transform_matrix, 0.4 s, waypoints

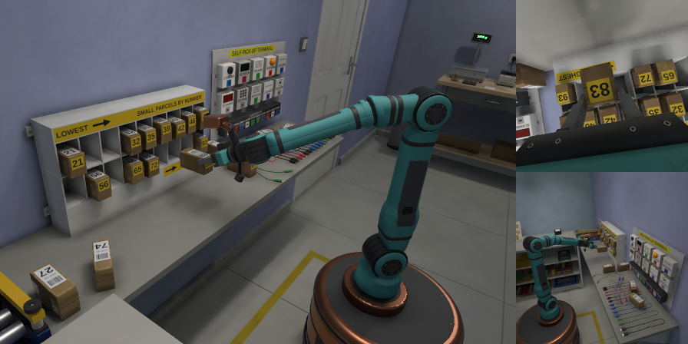R 763 101 171, 84 -30 -45, 34 94 1, 52. Base. Camera 387 1201 728, 15 -88 -46, -97 -21 9
matrix: -0.417 0.340 0.843 0.763 0.157 0.940 -0.301 0.101 -0.895 0.007 -0.446 0.171; gripper: 0.052
base: 0.000 0.000 0.000

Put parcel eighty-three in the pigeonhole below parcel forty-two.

matrix: -0.396 0.359 0.845 0.846 0.156 0.933 -0.324 0.067 -0.905 0.004 -0.425 0.169; gripper: 0.048
